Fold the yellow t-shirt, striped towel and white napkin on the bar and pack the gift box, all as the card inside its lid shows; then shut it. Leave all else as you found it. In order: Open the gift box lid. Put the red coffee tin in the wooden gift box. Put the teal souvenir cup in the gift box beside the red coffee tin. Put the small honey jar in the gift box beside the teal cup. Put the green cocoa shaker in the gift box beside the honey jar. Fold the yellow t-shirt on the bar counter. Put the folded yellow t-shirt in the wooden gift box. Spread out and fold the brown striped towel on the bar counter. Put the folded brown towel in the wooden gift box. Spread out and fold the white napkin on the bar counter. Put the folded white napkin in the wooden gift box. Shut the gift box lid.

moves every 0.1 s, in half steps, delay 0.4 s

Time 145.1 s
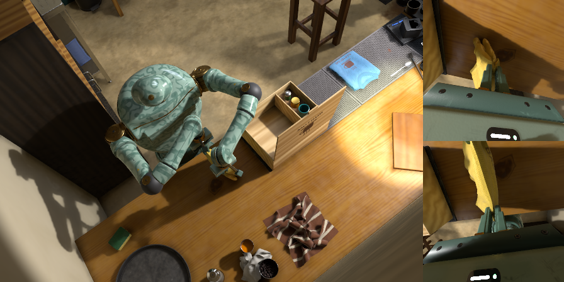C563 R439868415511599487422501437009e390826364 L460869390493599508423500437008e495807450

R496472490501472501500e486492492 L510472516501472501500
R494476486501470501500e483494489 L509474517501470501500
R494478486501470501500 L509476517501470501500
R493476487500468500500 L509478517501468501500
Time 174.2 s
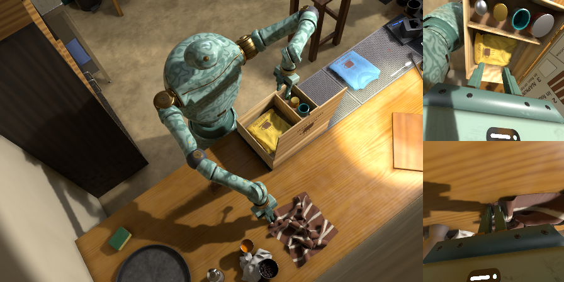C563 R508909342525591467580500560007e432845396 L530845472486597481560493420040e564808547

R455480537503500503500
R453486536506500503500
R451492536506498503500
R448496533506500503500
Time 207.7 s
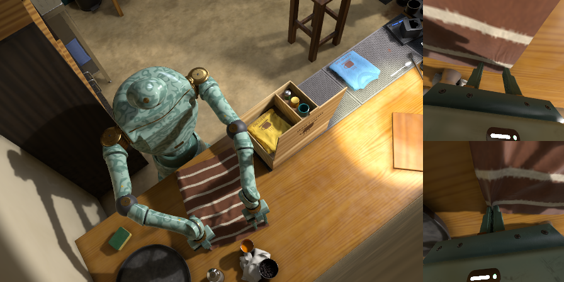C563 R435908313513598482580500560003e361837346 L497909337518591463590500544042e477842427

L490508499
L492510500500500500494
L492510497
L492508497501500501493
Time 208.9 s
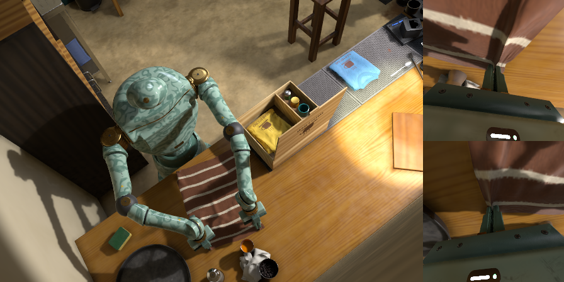C563 R435908314513598482580500560003e361837346 L493909335518591463590500544004e473843424

L499508501
hold
hold
hold
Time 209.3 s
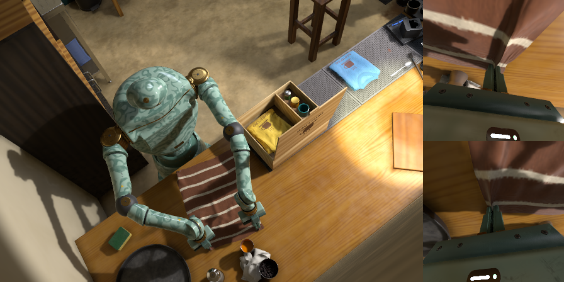C563 R435908314513598482580500560003e361837346 L493909335519591463590499544002e473843424

hold
R499488501499498499500 L496496504500500503500
R497476506 L494480509
R494460511499500499500 L494456514501498501500
R493446516499502499500 L492438523501494501500
R494438514499502499500 L493434530501492501500
R496438516499502499500 L494436531501492501500
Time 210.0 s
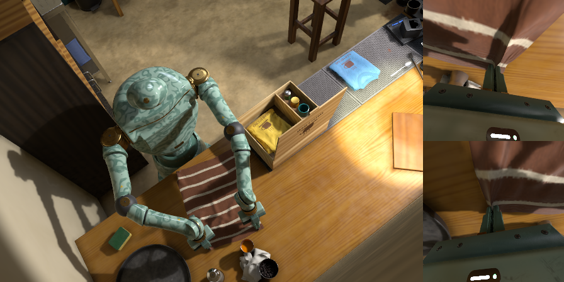C563 R435907314514597482580500560003e360837345 L492909335518591463590500544002e474842425

R496438516499504499500 L494438534501492501500
R496438516 L493438533501492501500
R497436517497504500500 L493438533501492501500
R497438517 L493438533501492501500
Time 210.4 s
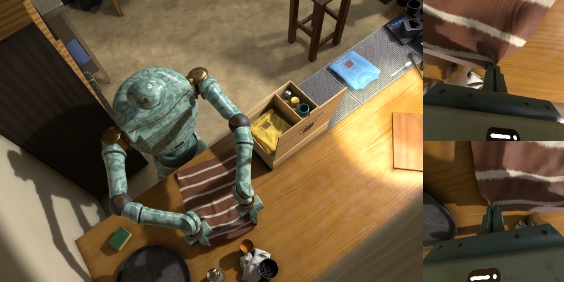C563 R434895316514597481581500559003e357831345 L491897339519592464588500547002e480832429

R496438518499502499500 L493436533503492500500
R496438518499504499500 L492436534503492500500
R494436520 L490438533501492501500
R496438521497502500500 L492438531501492501500
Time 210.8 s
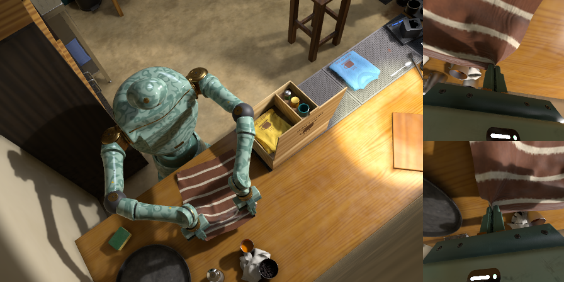C563 R434882319515597479582500557003e354823345 L489884346520592466585501552002e485821435

R496438521496502499500 L493436533503492503500
R494438523 L492436531504492501500
R494436523499504499500 L492438531503492500500
R496436521497504497500 L493438533503492500500
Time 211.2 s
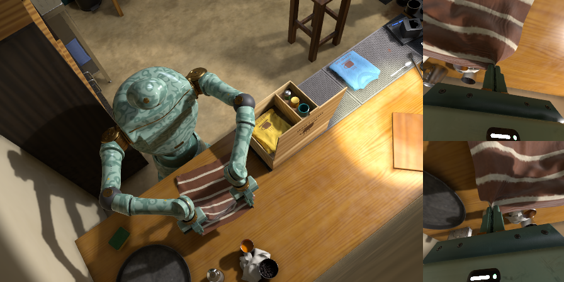C563 R433869323515596477583500555003e353816346 L488871352521592468582501557002e487812440

R496438521 L492438534501492501500
R496438521497502500500 L490436533501492501500
R496438521497504500500 L492438531503492500500
R496438521496504499500 L492438531503492500500
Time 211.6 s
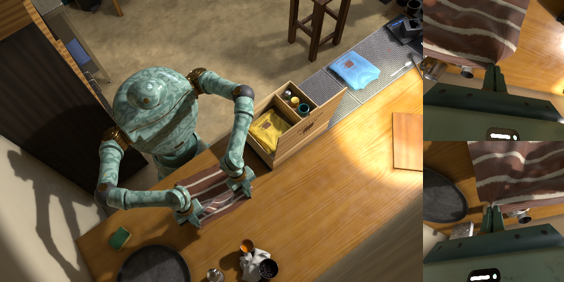C563 R432856327516595475584500553003e351808349 L486858358522593471579501561002e487803445

R496438521 L493438533501492501500
R494436523496502499500 L492436534501492501500
R496436521 L493436530503492500500
R496434518499504499500 L494434525503494500500
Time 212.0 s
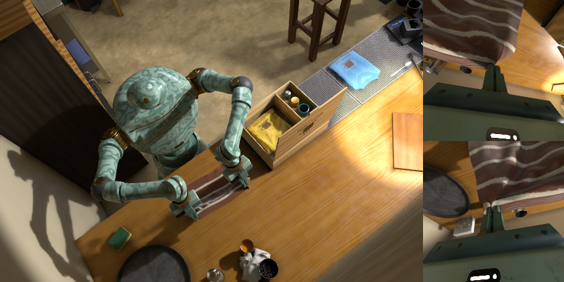C563 R431844332517595473586500552003e350801352 L484845365523594473576501565002e486795450

R497434514500504500500 L499434521501494501500
R500432514500504500500 L500432520
R501432513499504501500 L501430518501496499500
R499432513499504501500 L499430518500496497500
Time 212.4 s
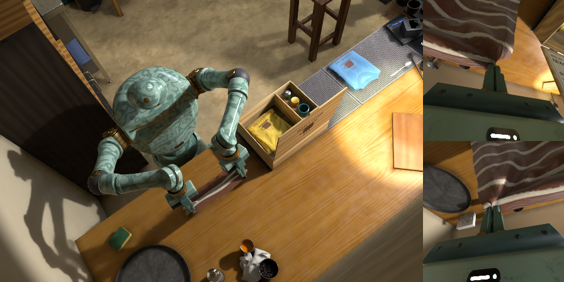C563 R431830336518594470586500551003e350794356 L482831371523594475572501569002e483788455

R499430513500504500500 L499432518500496497500
R500434511500504500500 L500436517500496500500
R501446510 L501446516500496500500
R500462506499504501500 L503460511501496499500
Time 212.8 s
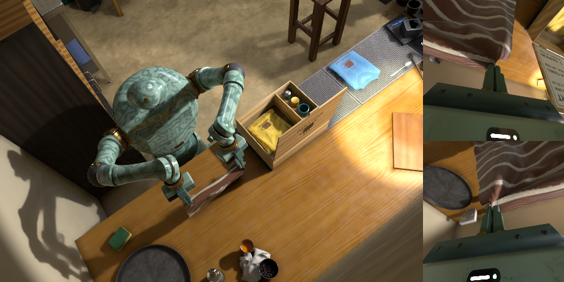C563 R431816339517594470588500548003e352787361 L482817375523594476570501571002e479782458

R497478503 L503478506
L501492501
R499498499
hold
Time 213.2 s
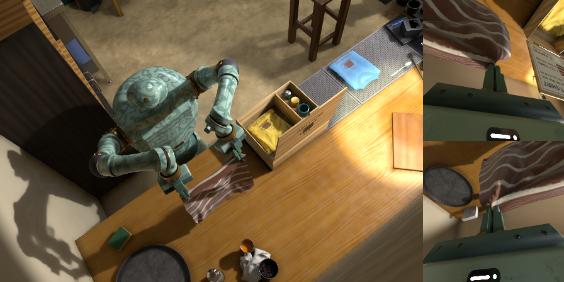C563 R431804341516594470588499547003e356781368 L481805378523594476569501573002e474778459

R499500499
hold
hold
hold
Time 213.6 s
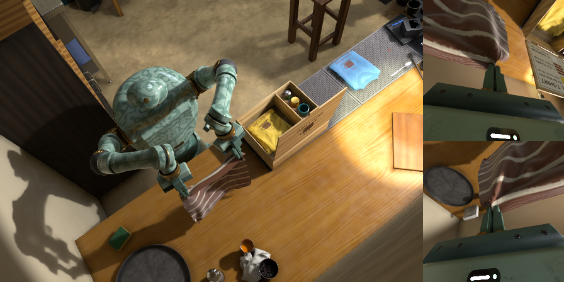C563 R431802342516594469589500546003e357780370 L481803378524594477568501573002e472777459

hold
hold
hold
hold
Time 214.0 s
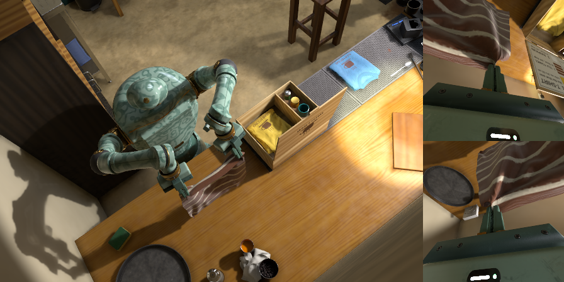C563 R431802342516594469589500546003e357780370 L481803378524594477568501573002e472777459

hold
hold
hold
hold
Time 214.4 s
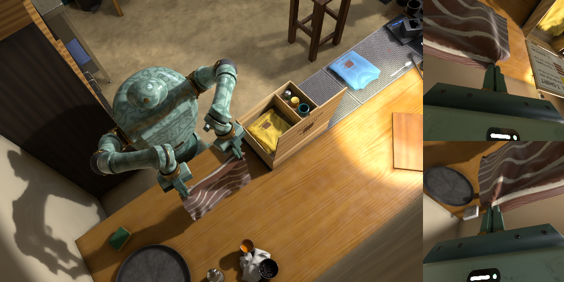C563 R431802342516594469589500546003e357780370 L481803378524594477568501573002e472777459

hold
hold
hold
hold
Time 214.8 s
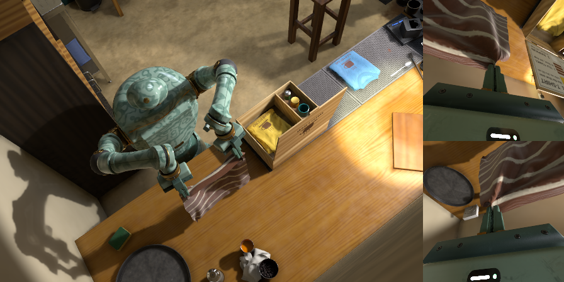C563 R431802342516594469589500546003e357780370 L481803378524594477568501573002e472777459

hold
hold
hold
hold
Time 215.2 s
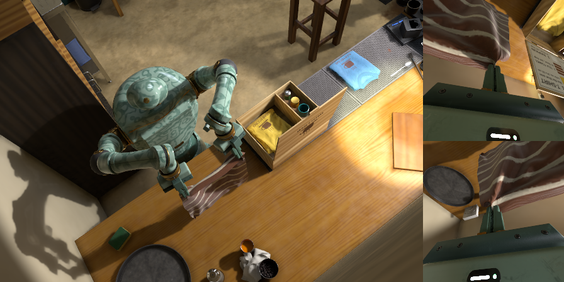C563 R431802342516594469589500546003e357780370 L481803378524594477568501573002e472777459

hold
hold
hold
hold
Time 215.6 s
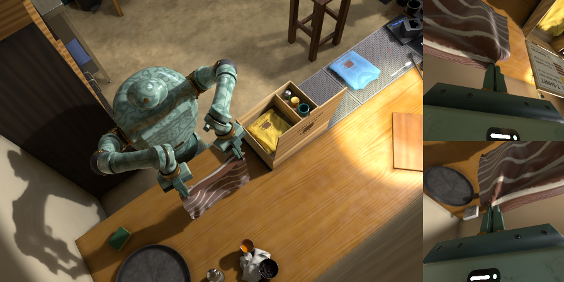C563 R431802342516594469589500546003e357780370 L481803378524594477568501573002e472777459

hold
hold
hold
hold
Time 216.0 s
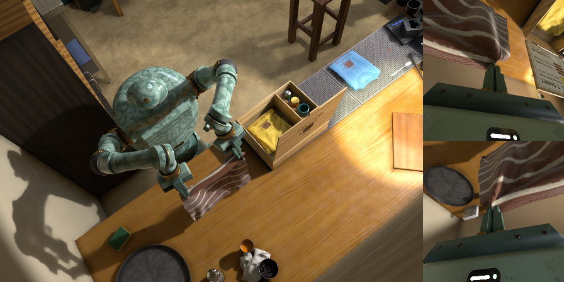C563 R431802342516594469589500546003e357780370 L481803378524594477568501573002e472777459

hold
hold
hold
hold
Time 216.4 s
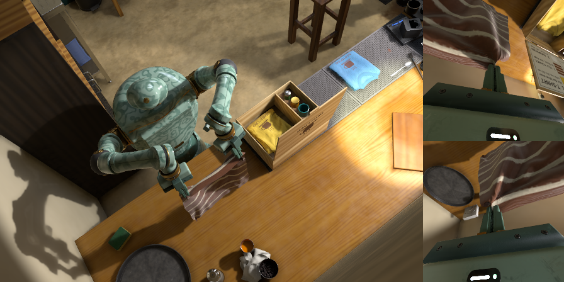C563 R431802342516594469589500546003e357780370 L481803378524594477568501573002e472777459

hold
hold
hold
hold
hold
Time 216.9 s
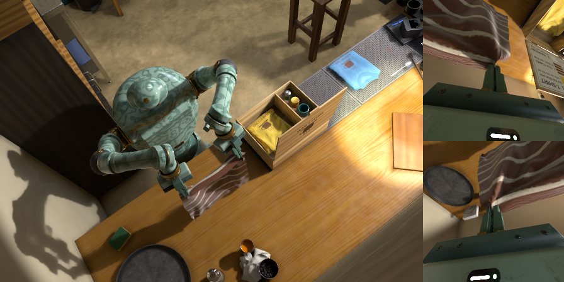C563 R431802342516594469589500546003e357780370 L481803378524594477568501573002e472777459

hold
hold
hold
hold
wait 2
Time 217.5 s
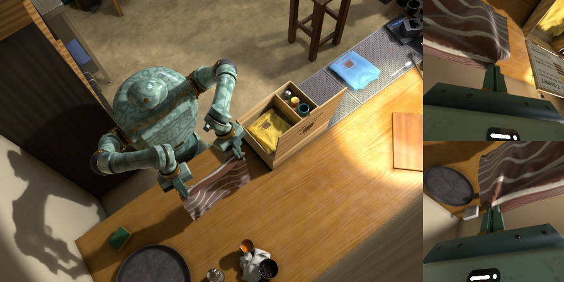C563 R431802342516594469589500546003e357780370 L481803378524594477568501573002e472777459

hold
hold
R504506490 L507506493499498499500
R513514482499502501500 L513512484499496496500
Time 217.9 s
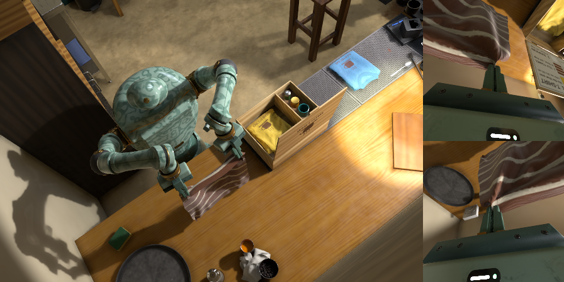C563 R431802342516594469589500546003e357780370 L481803378524594477568501573002e472777459

R521524470497506500500 L521518473499494496500
R522530466497506500500 L523524469499494496500
R504534487e500522477 L507532490500498497500
R485538516501498501500e472518472 L487536518503502500500
R472536534504496501500 L476536535503504503500
R470538538504496501500 L473538541504504504500
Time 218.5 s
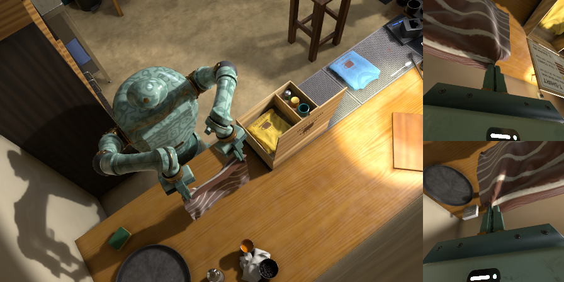C563 R434804339515594469590500544003e360781370 L483805375526594477567500574002e472778456

R470540535504496504500 L476542538504506504500
R472542534506494506500 L475542537504506504500
R470540535507494504500 L473540538506504506500
R470540538507494504500 L473540538507504504500
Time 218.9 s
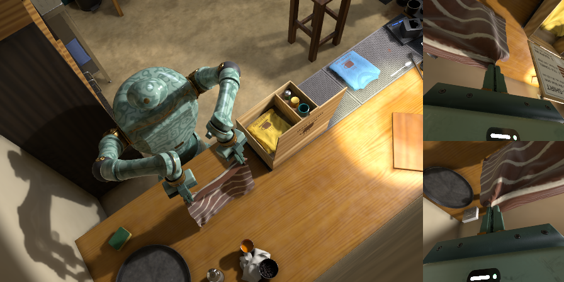C563 R433812340515594470589500545003e356785365 L482812377525594477567500574002e476779459

R472538537506496503500 L473540538507506504500
R470540535506496503500 L475540537504506504500
R470540535507496504500 L475540537504504504500
R472540537506494506500 L473540538507504504500
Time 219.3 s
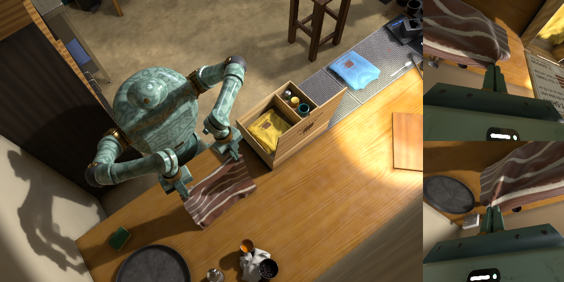C563 R427820347514595474588500548003e349787361 L477820384521595479570500571002e482780465

R472540537506494506500 L473540538507506504500
R469540537507494504500 L473542538506506506500
R469540537506496503500 L473542538504504504500
R470542535504496504500 L475542537504504504500
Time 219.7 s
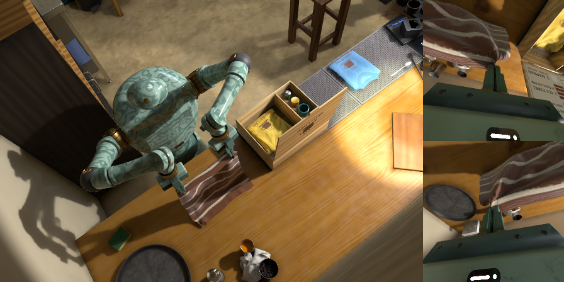C563 R421828355513597478586500551003e343791357 L471828392518597481573500569002e486782470

R473542535 L475542537504504501500
R475542534503498503500 L475542537504504501500
R472542534503496503500 L475542537504504501500
R472542534504496504500 L476542535504504504500
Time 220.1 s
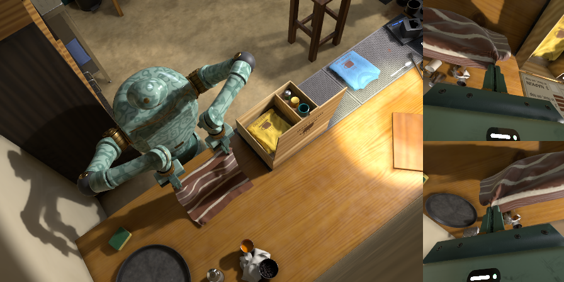C563 R416836362512598482584500555003e339794355 L465836399514598484575500566002e490785473

R472542534504496504500 L475542537503504503500
R473542535 L475542537503504503500
R470542535503496503500 L475542537504504501500
R472542534 L476542535506504503500
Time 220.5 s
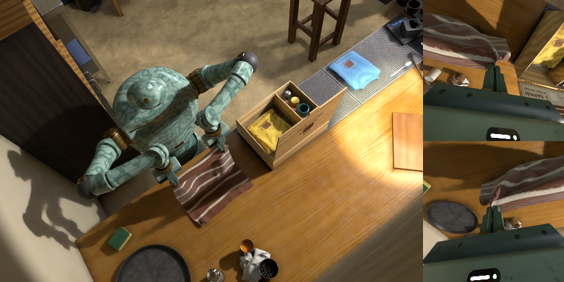C563 R410844369511598484582500557003e337798352 L460845407512598486577500564002e493788474

R477534528503498503500 L479534530
R483524520503498503500 L486526523e503502500
R489514511 L492514514
hold
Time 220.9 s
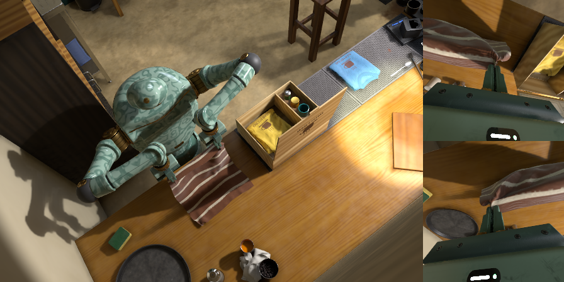C563 R405853377509599487581501559003e335802350 L455853414510599487579500562002e496791475

hold
hold
hold
hold
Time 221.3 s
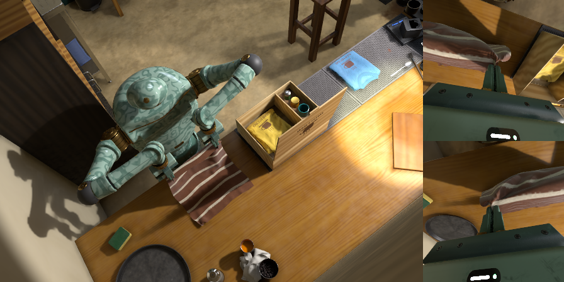C563 R402858381509599488580500560003e335804349 L451858418509599488579500561002e497792475

R504508493 L506508494
R510516484 L511518486503502500500
R517528474501500501500 L518528476
R523534469 L523536469
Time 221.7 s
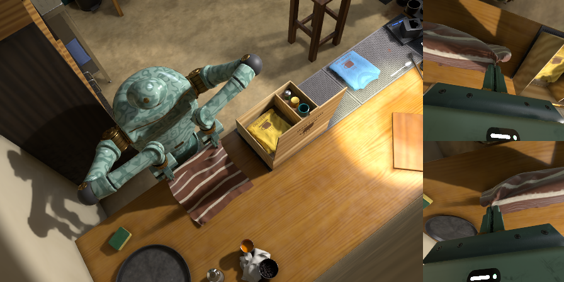C563 R402858381508599488580500560003e335805349 L451858418509599488579500561002e497792475

R525538466499502499500 L524540467499502499500
R525540466 L524542467497502497500
R524542467497500497500 L524542467496502496500
R522542466496500496500 L524542465494500497500
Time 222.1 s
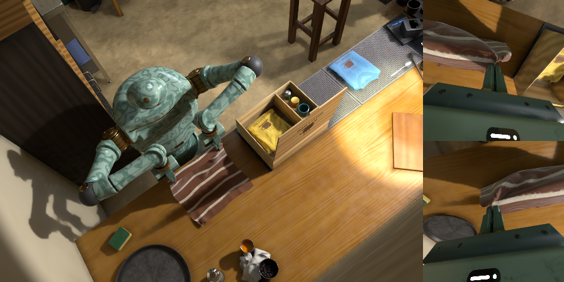C563 R404861378508599489580500560003e336806348 L453861415508599489580500560002e498794473

R522544466493500496500 L524544467494500497500
R524542467494500497500 L524542467496500496500
R524542467496500499500 L524544467496500496500
R523544469497500497500 L524544467496500496500
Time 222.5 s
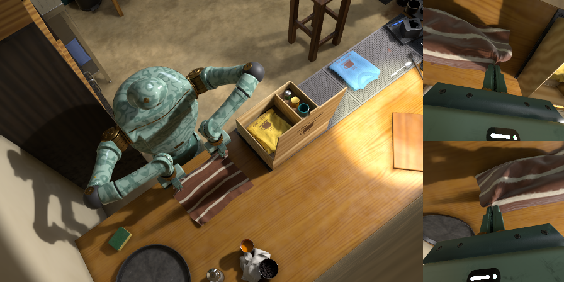C563 R409869371509599488580500560003e338811347 L458870408510599488580499560002e499798468

R523546469 L523546469
R523546469 L521546470496502499500
R521546470 L521546470496502499500
R520544472 L521544473496500499500
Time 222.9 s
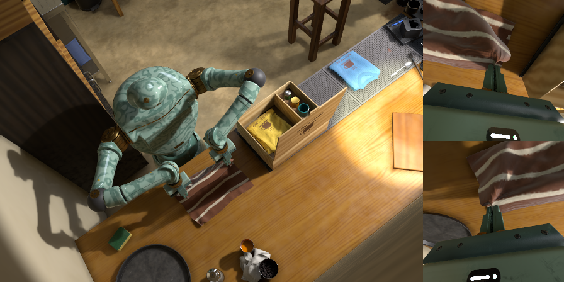C563 R414878364511598485580500560003e341816345 L464878401512598485580499560002e500803464

R517538477 L517536477497500497500
R511528483 L510528484
R506514491 L504516493
hold
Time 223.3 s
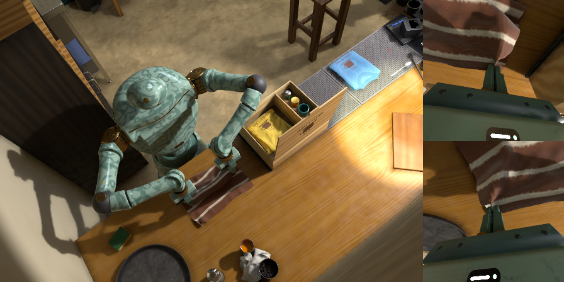C563 R419888358512598484580500560003e344821344 L468888395513598483580500560002e500809460

hold
hold
hold
R503504497 L503504497499500499500
